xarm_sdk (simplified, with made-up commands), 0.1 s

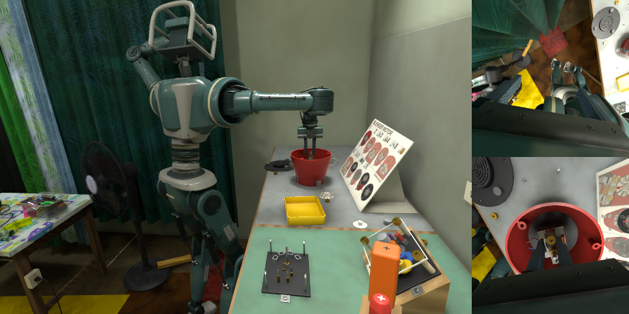R 454 -300 142, 0 0 -100, 57 -82 0, 23. L 247 251 523, 0 0 -100, 0 -100 0, 110. Base. Camera -626 -987 541, 63 71 -30, 73 -68 -8
right.set_servo_cartesian([454.2, -299.8, 141.6, -180.0, -0.3, 34.6])
right.set_gripper_position(174)
left.set_servo_cartesian([246.5, 251.1, 523.3, -180.0, -0.1, 0.0])
left.set_gripper_position(850)
base.move(0.0, 0.0, 0.0)

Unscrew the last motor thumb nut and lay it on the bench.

right.set_servo_cartesian([471.5, -290.6, 141.6, -179.8, -0.2, 34.7])
right.set_gripper_position(169)
left.set_servo_cartesian([246.8, 251.7, 523.0, -180.0, 0.0, 0.0])
base.move(-0.1, 0.1, 0.0)
